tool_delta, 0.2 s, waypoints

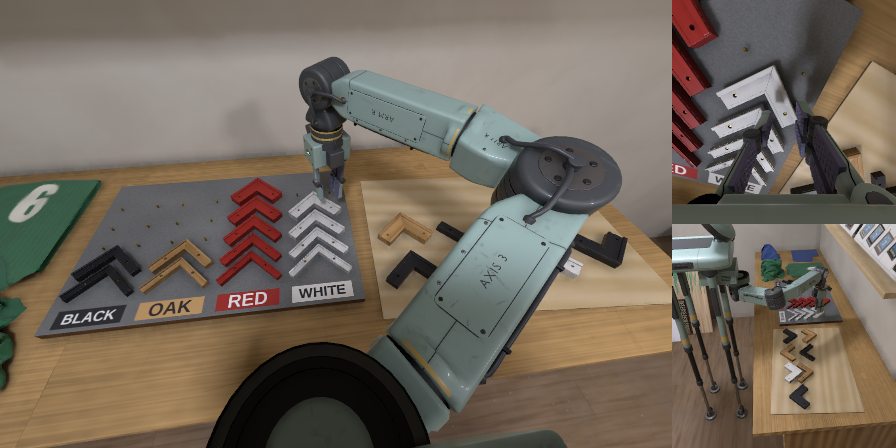R -19 440 477, 0 100 0, 88 0 47, 29. Base. Head -8 50. Camera 526, 0 77 64, 100 0 0

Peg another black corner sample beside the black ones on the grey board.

R428593499500499429500 B500500500 E500500
